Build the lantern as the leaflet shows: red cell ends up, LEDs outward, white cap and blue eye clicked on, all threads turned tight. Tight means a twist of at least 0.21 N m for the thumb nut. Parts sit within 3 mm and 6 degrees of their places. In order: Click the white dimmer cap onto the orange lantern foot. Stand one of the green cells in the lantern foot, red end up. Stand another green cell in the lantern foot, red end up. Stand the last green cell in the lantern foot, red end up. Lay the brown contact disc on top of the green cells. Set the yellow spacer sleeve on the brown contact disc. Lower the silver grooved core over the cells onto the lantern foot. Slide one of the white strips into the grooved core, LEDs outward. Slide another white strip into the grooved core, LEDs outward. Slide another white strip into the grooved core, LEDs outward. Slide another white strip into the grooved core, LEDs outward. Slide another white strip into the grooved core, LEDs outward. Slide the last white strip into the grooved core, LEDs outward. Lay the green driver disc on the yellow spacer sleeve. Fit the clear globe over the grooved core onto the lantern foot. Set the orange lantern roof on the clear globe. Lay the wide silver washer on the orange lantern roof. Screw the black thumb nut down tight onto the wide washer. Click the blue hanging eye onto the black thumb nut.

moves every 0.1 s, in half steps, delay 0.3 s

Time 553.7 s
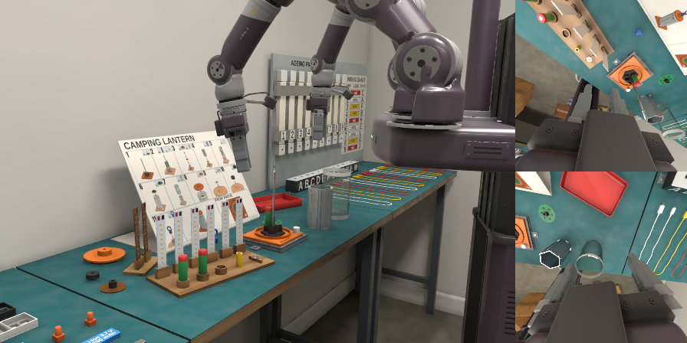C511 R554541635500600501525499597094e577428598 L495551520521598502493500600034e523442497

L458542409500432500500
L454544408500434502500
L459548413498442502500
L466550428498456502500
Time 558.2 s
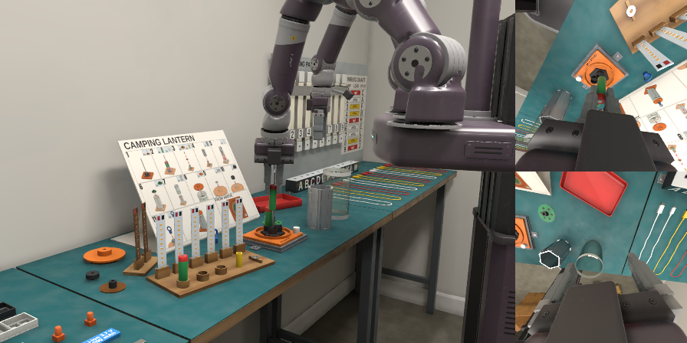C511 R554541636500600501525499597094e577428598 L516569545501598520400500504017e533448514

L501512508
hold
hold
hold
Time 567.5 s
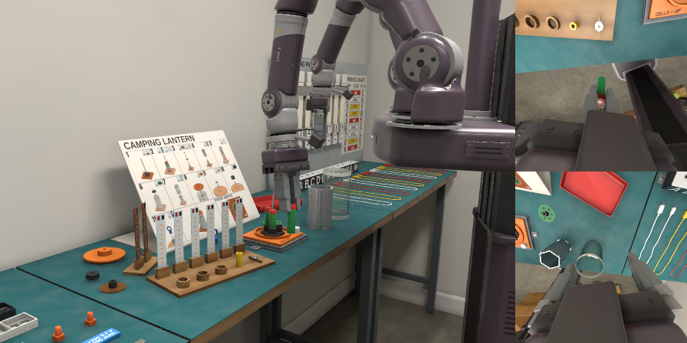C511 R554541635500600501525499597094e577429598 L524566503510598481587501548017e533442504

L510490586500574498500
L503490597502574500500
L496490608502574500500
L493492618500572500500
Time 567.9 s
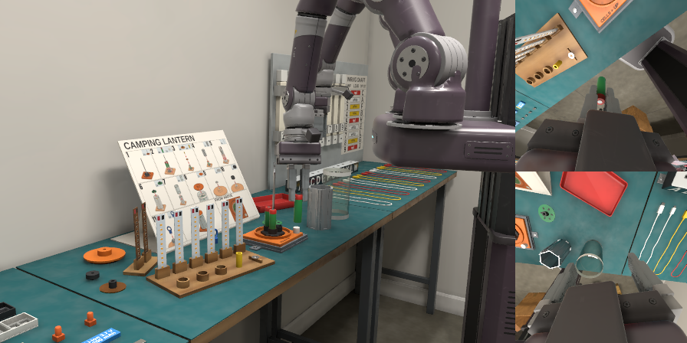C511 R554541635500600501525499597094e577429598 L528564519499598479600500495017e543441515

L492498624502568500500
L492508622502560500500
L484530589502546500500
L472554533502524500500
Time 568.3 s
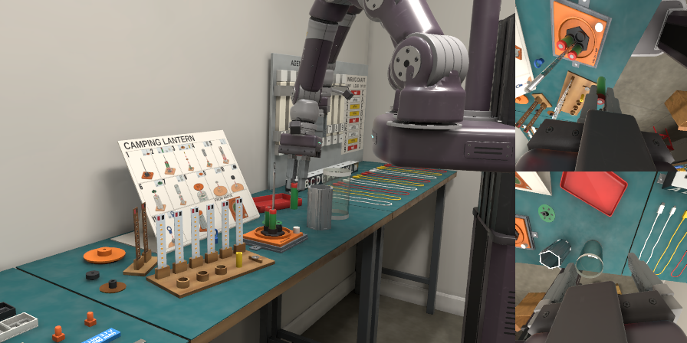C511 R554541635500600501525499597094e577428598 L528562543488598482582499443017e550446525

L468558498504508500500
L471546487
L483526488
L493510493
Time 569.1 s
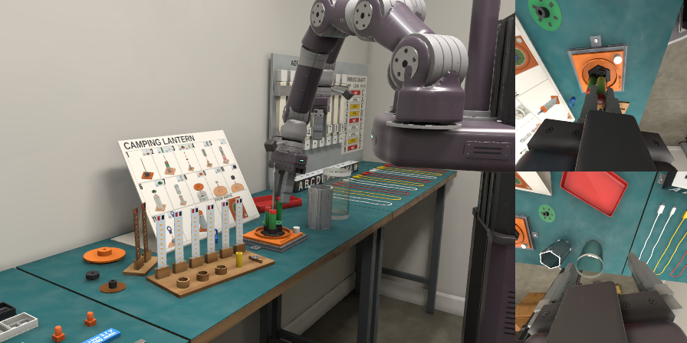C511 R554541635500600501525499597094e577428598 L520576557484598487563500422017e546460532

hold
L500500498
L500504498
L502508498
L502510498
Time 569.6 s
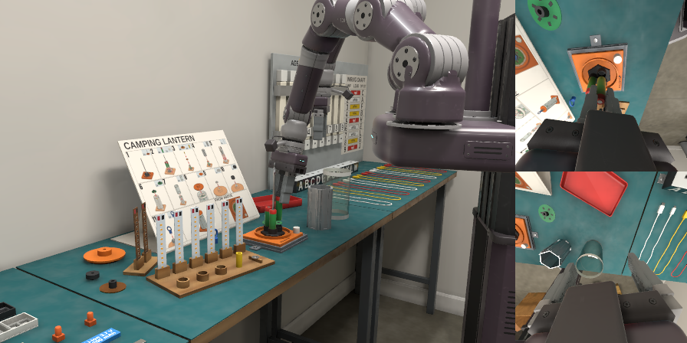C511 R554541635500600501525499597094e577428598 L520576557483598487563500422017e546460532

L500508500
L500508500
L500510498
L502510498
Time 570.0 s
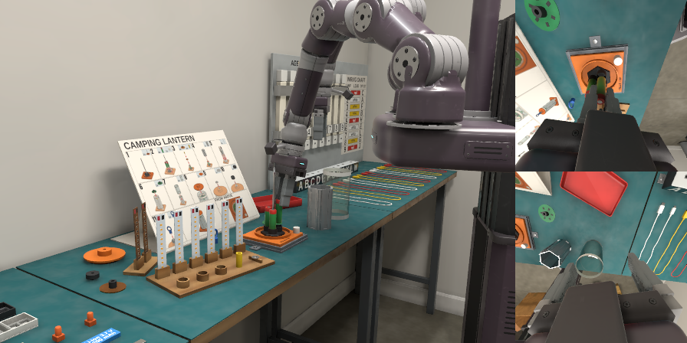C511 R554541635500600501525499597094e577428598 L520578557484598487563500422017e545462532

L502508498
L502508498
L500508498
L500510498
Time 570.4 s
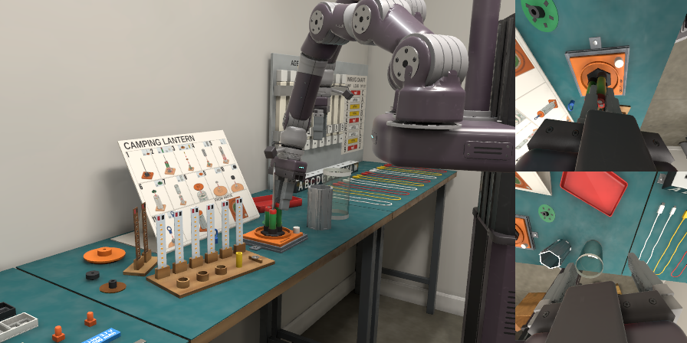C511 R554541635500600501525499597094e577428598 L520581557483598487563500422017e545464533

L500510498
L502508498
L502504498
L500498498
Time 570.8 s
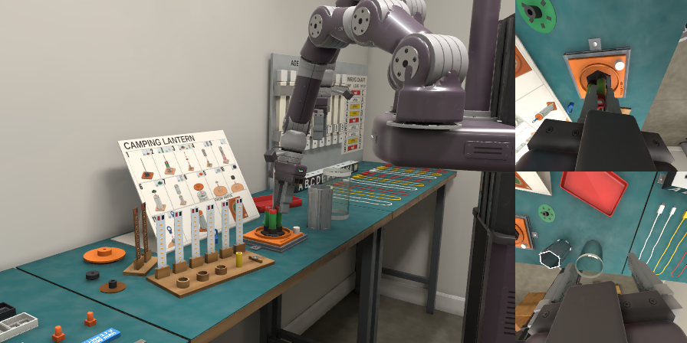C511 R554541635500600501525499597094e577428598 L520583557484598487563500422017e545466534

hold
L502498498
hold
hold
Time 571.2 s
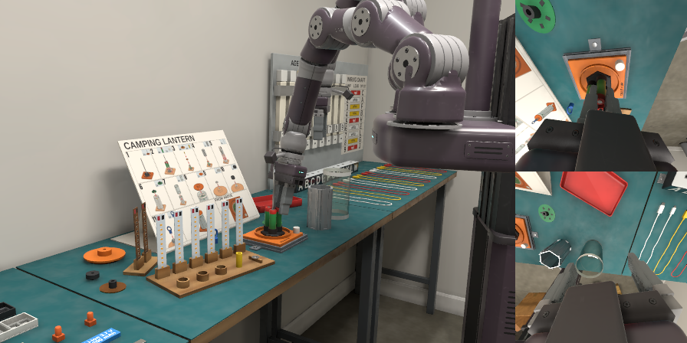C511 R554541635500600501525499597094e577429598 L520584557484598487563500422017e545466534

hold
L500498498500500500510
hold
hold
L502488496
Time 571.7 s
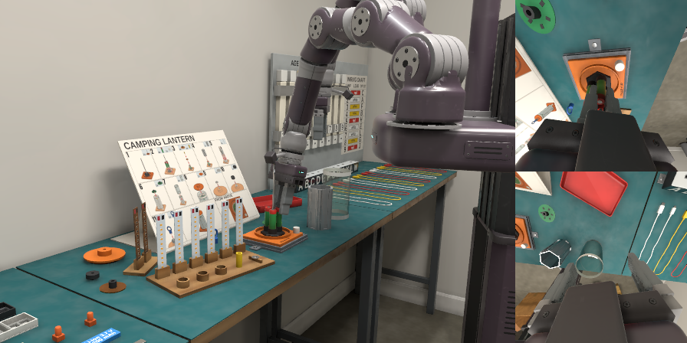C511 R554541635500600501525499597094e577428598 L520583557483598487563500422017e545466534

L502474496
L502450498
L500424498
L500406496
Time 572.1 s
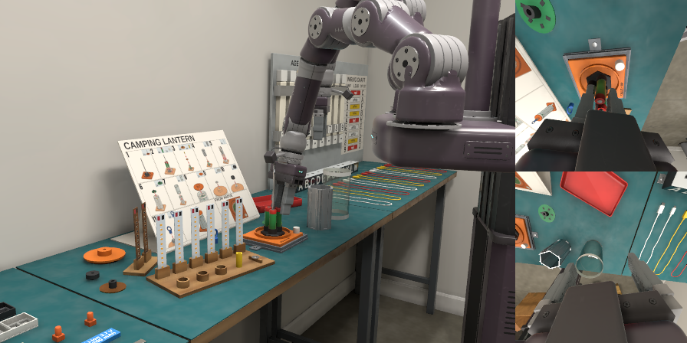C511 R554541635500600501525499597094e577428598 L520582557483598487563500422027e545464533

L500394496
L500394496
L502400496
L502420496
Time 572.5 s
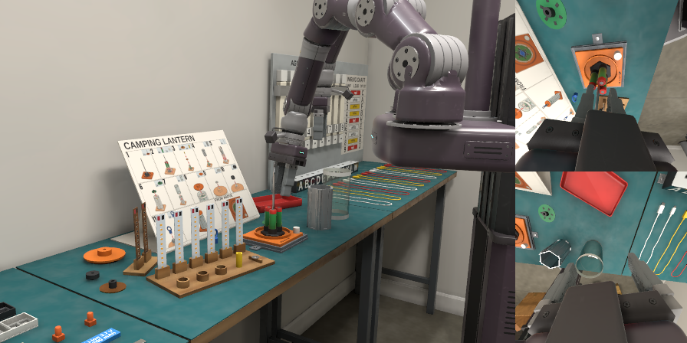C511 R554541635500600501525499597094e577428598 L520565557483598487563501422027e548449527

L500442498
L500470498
L500486498
hold
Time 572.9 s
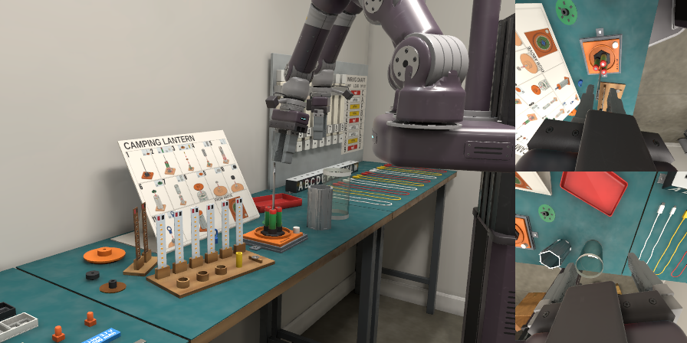C511 R554541635500600501525499597094e577429598 L520546557483598488563501422027e551438521

hold
hold
B502502495
B507508482
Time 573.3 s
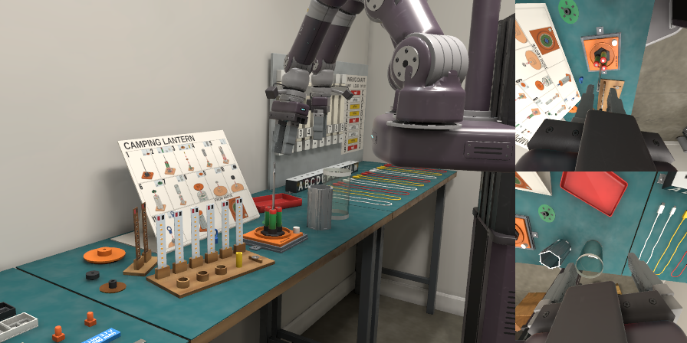C511 R554541635500600501525499597094e577428598 L520543557484598487563500422027e551437520

B513516465
B519522450
B523526440
B526529434
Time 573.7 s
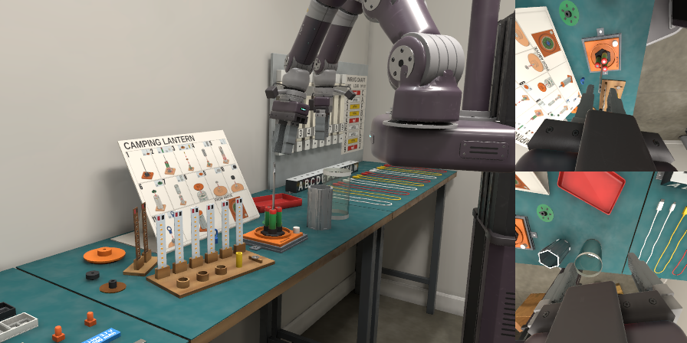C511 R558541636499600500530500595094e578428597 L520543559483598488559500419027e548437521

B525529435
B523526441
B519521451
B513515465
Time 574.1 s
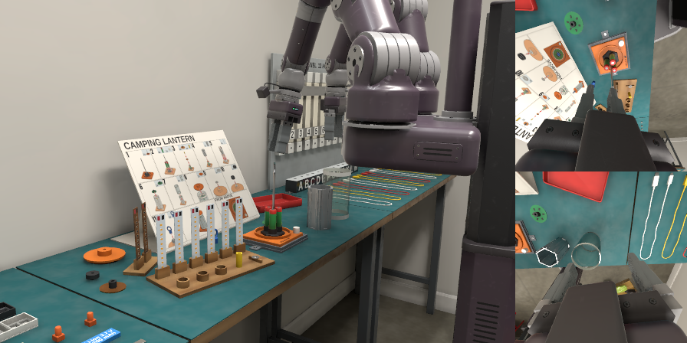C511 R568540633500600501548499588094e582428592 L516543565481598491542500409027e538437523

B506507483
hold
hold
hold
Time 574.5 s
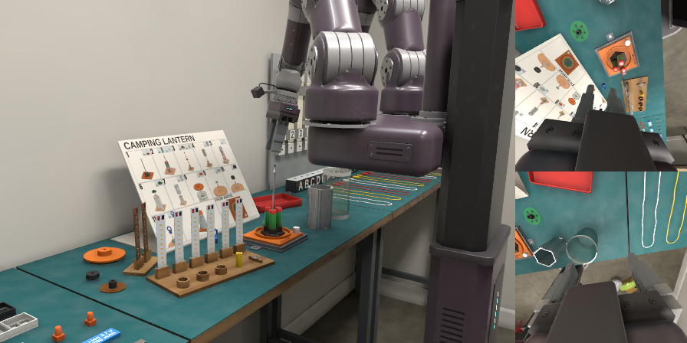C511 R574540632500600501557499582094e584428589 L515544570480598493532500405027e532437525

hold
hold
hold
hold
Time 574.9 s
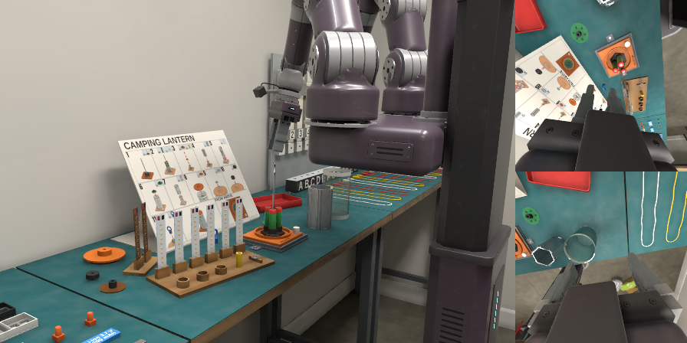C511 R575541632500600501557500582094e584428589 L516543570480598493532500405027e532438525

hold
L490500483500492500504
L474504465500482500500
L452508442500464502500
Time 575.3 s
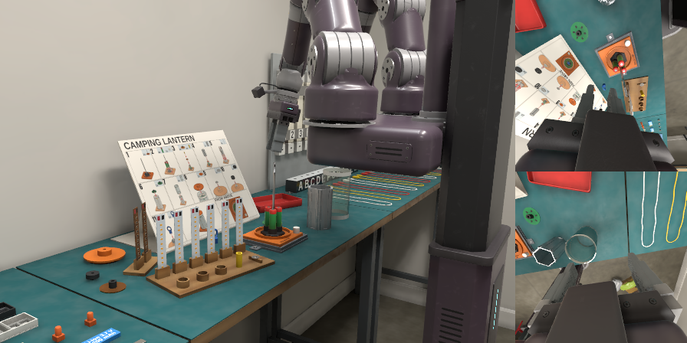C511 R574541632500600501557499582094e584428589 L516543570480598493532500405027e532437525

L438510423500446502500
L433510416498434502500
L435512414496426502500
L437510418496424504500
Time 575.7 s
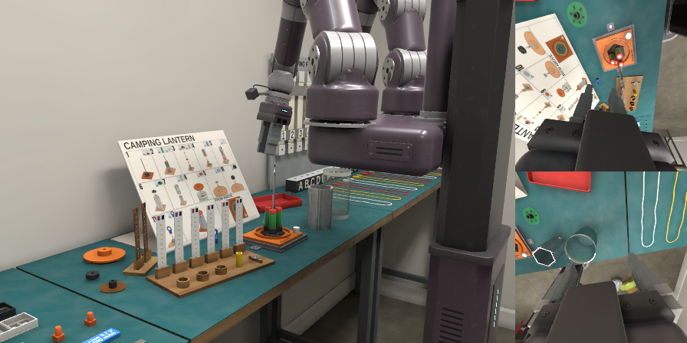C511 R574541632500600501557499582094e583428589 L506545559482598488556500417031e526436522

L442510423496424504500
L448510428496422502500
L449508432496424502500
L451508434496424502500
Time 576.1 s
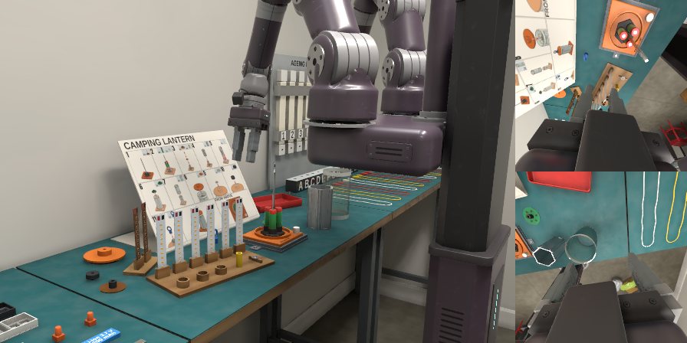C511 R574541632500600501557499582094e584429589 L492548542490597478591500459031e515436517

L453508436496424502500
L455508439496424500500
L456508441496426500500
L456508441496426500500
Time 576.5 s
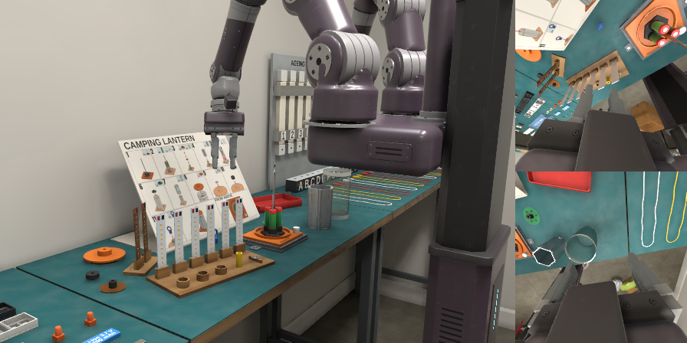C511 R574541632500600501557499582094e584429589 L481550529504596473599500516031e503438512

L456508443498426498500
L454508444498424498500
L454508443498424498500
L454508443498424498500
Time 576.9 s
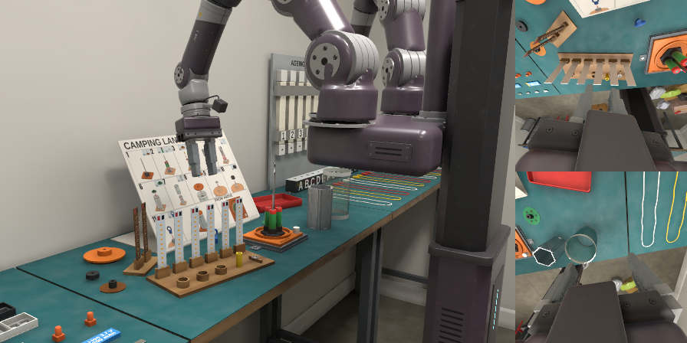C511 R574541632500600501557499582094e584429589 L472552517520595478575499566031e492441503

L452508444498424498500
L450510444498426498500
L448512442498426498500
L446514440500426498500
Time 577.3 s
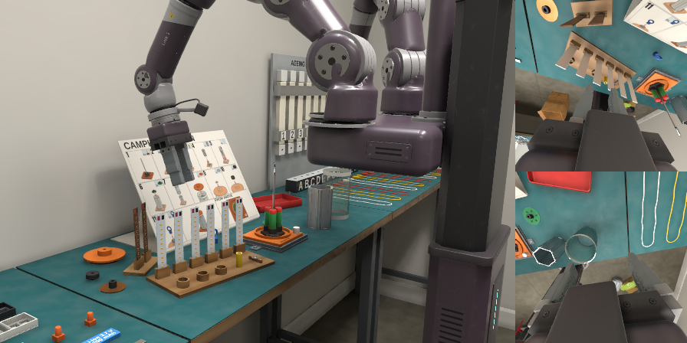C511 R574540632500600501557499582094e584429589 L461554505532595492526499597031e481444492

L444518439500426498500
L439524437500426498500
L435532432502426498500
L435548432502428498500
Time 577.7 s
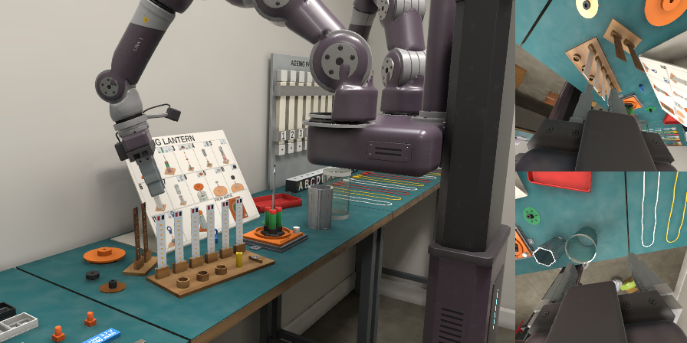C511 R574540632500600501557499582094e584429589 L449557493533594511470500595031e473450478

L439566437502434498500
L460580459500454500500
L484586482500474502500
L498572498
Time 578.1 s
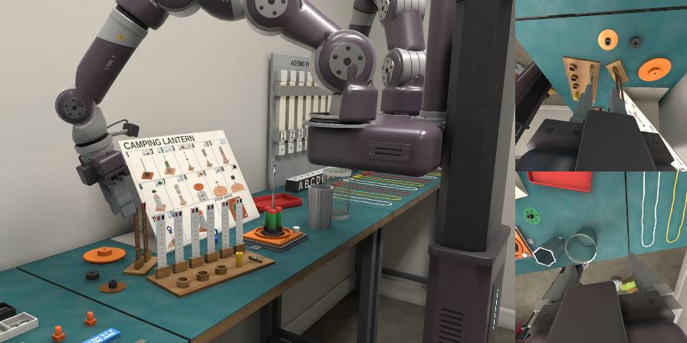C511 R574540632500600501557499582094e584429589 L435568479526592528425501566031e466463463

L502550502
L502524502
hold
hold
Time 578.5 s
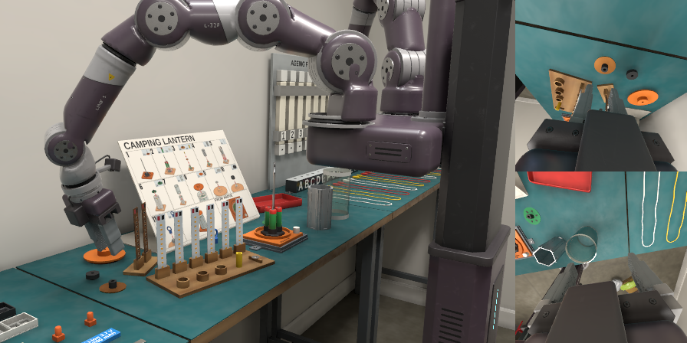C511 R574540632500600501557499582094e584429589 L432583477522592531418501557031e463476460

L502498500
hold
hold
L502498502
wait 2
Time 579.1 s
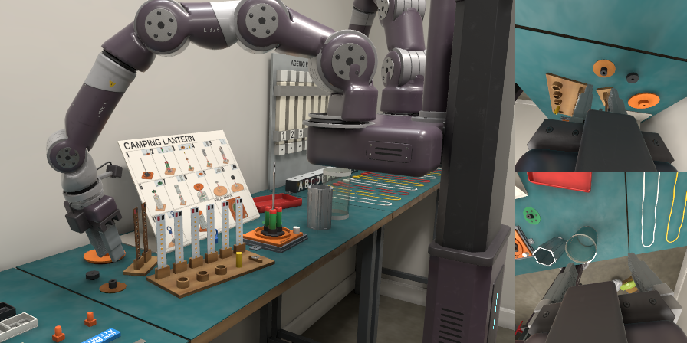C511 R574540632500600501557499582094e584429589 L432584477522593531418500557031e463476460

hold
L504510500
L504524502
L504544504
L502554504
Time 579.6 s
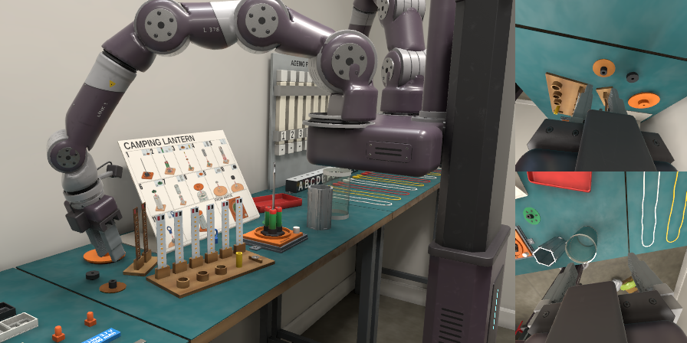C511 R574540632500600501557499582094e584429589 L432584477522593531418500557031e463477461

L502552502
L502540502
L502524500
L502512498
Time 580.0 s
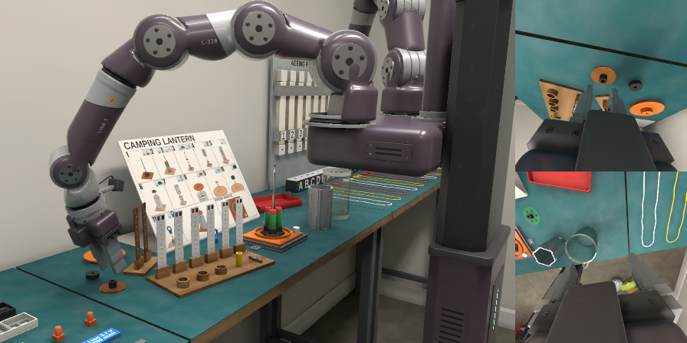C511 R574540632500600501557499582094e584429589 L433595478522593531418500557031e462487461

hold
hold
hold
L502498500500500500469
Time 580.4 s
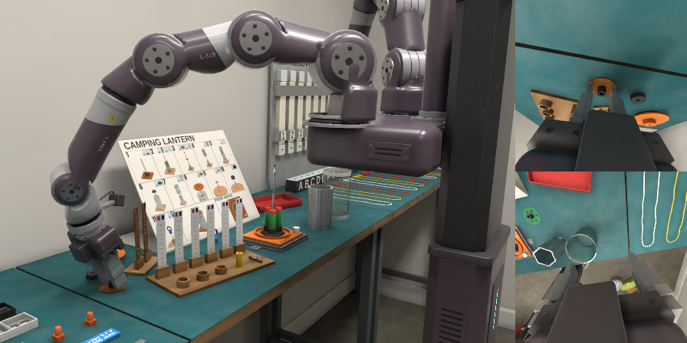C511 R574540632500600501557499582094e584428589 L433600478522593531418500557031e462490461

hold
hold
hold
L502490500
L502474500
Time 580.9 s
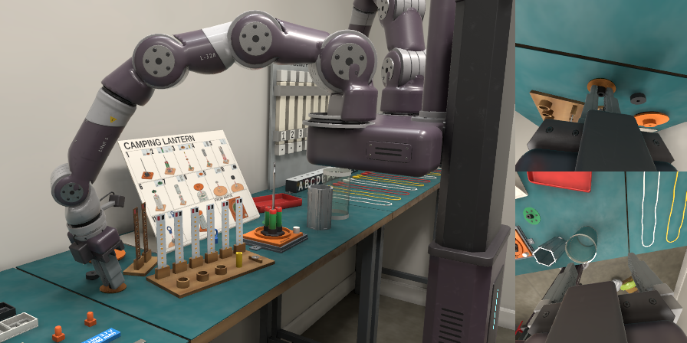C511 R574540632500600501557499582094e584429589 L433600478522593531418500557015e462490461

L500458500
L502448498
L502442498500500500500
L502442500
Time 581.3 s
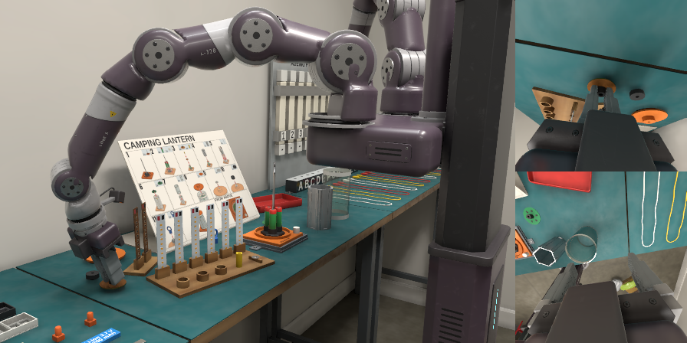C511 R574540632500600501557499582094e584429589 L433595478521593531418500557015e462485461

L502444500
L502444500
L506440501
L512432503500504500500
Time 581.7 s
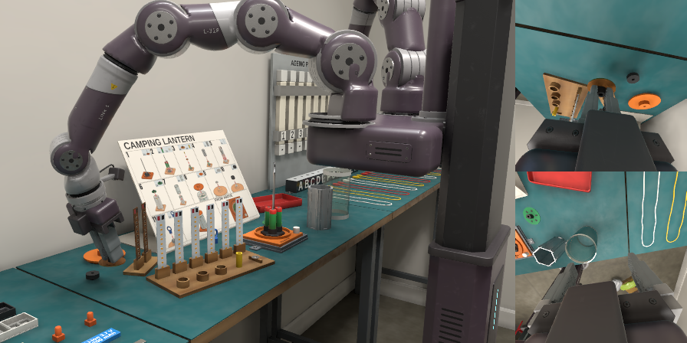C511 R574540632500600501557499582094e584429589 L433583478521593531418500557015e463474461

L534424516500512500500
L569424532500518498500
L596428543500524498500
L609440551500530498500
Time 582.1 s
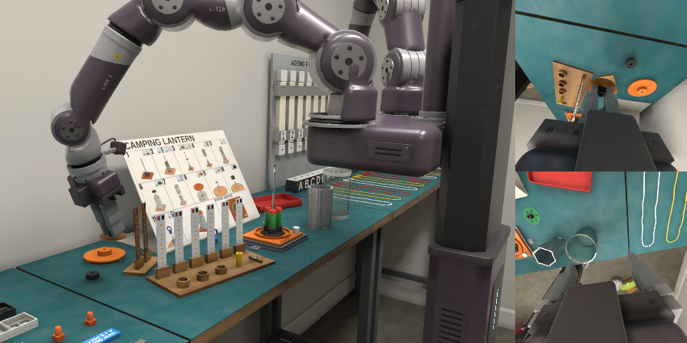C511 R574540632500600501557499582094e584429589 L436569480522593530420499560015e467461463

L614452557500534498500
L616458561500538498500
L611462569500540496500
L608466577502542496500
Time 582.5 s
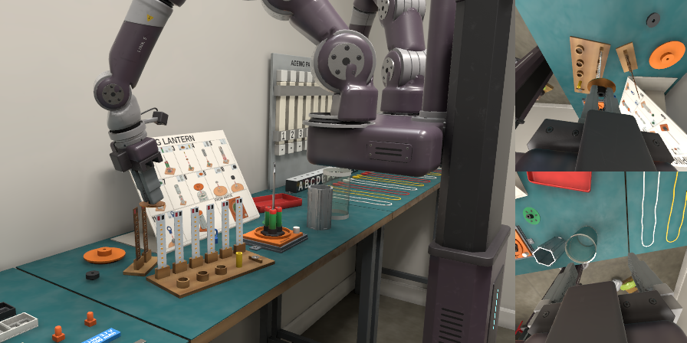C511 R574540632500600501557499582094e584429589 L458556490527593524434499575015e479443471

L599470584502540498500
L592470593502542498500
L583468600500542498500
L571468605502538498500
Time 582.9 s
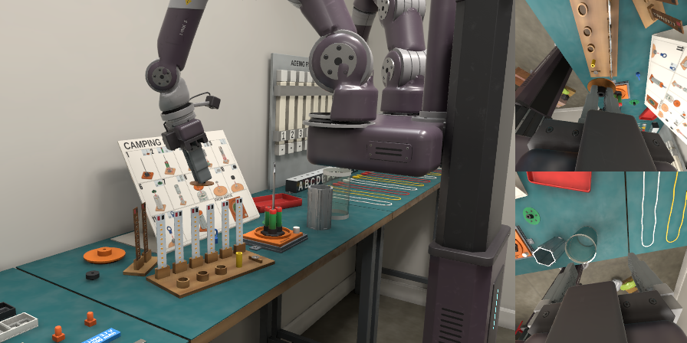C511 R574540632500600501557499582094e584429589 L480549506533593515459500591015e491433485

L562470610502534498500
L555470617502532498500
L550476614502528498500
L546484610502524498500
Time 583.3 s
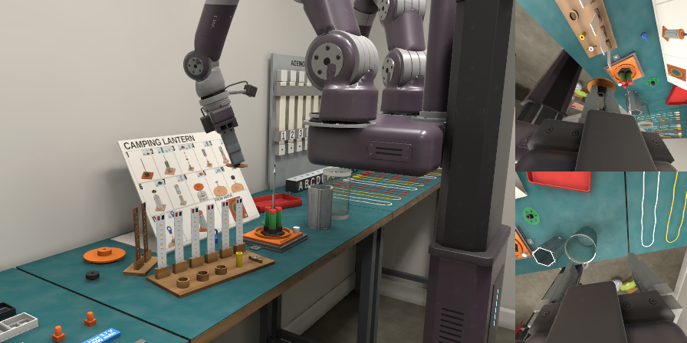C511 R574541632500600501557499582094e584429589 L497542528536593504487501599015e503430499

L536498591502518498500
L522512557502512498500
L511516527
L505508509
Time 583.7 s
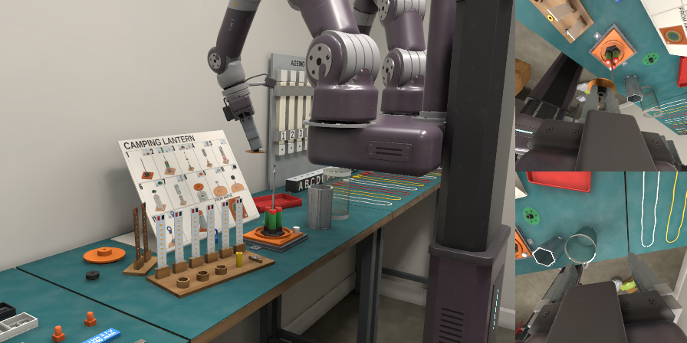C511 R574541632500600501557499582094e584429589 L506539551537593497505501600015e509435512

L502500500502500500500
hold
hold
hold
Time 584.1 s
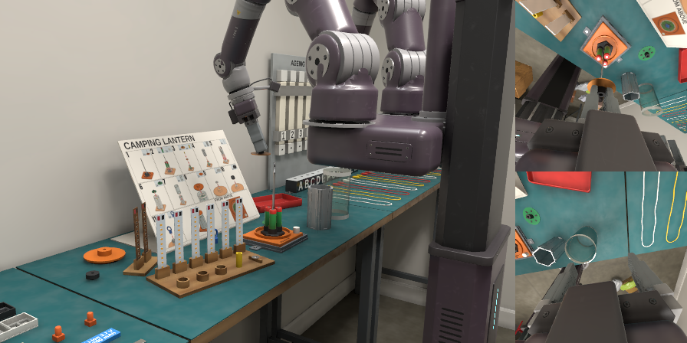C511 R574540632500600501557499582094e584428589 L508541555537593497508500600015e510437515

hold
L498498496
L499498494
hold
hold
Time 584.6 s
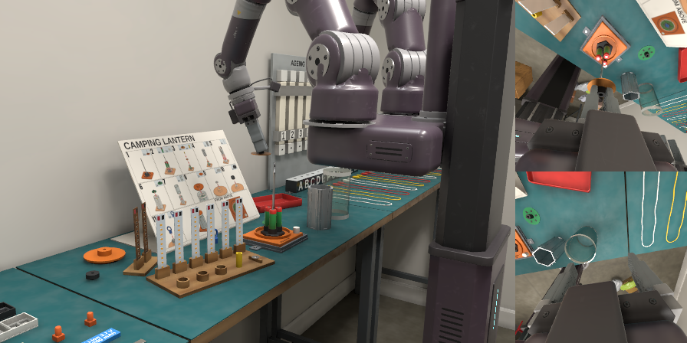C511 R574541632500600501557499582094e584428589 L508541555537593497508500600015e510437515

hold
L508504497
L519508496
L530512497
L539516496
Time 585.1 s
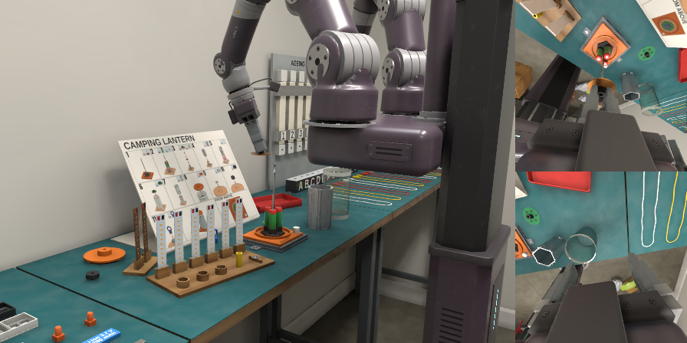C511 R574541632500600501557499582094e584428589 L508541555537593497508500600015e510437515

L535516496
L525510497
hold
L502500496
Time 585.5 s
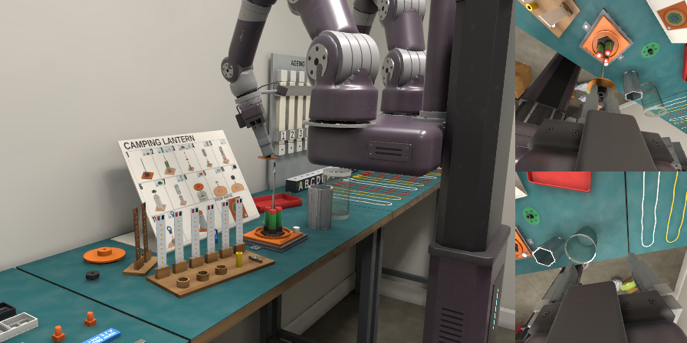C511 R574541632500600501557499582094e584428589 L514545554537593497508501600015e513437517

hold
hold
hold
L502500496
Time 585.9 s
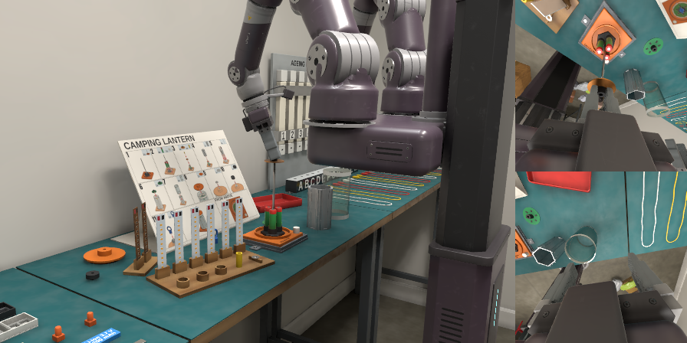C511 R574541632500600501557499582094e584428589 L516546554537593497508500600015e513438517

L502504496
L500506498
L500508498
L500508498
L500508498
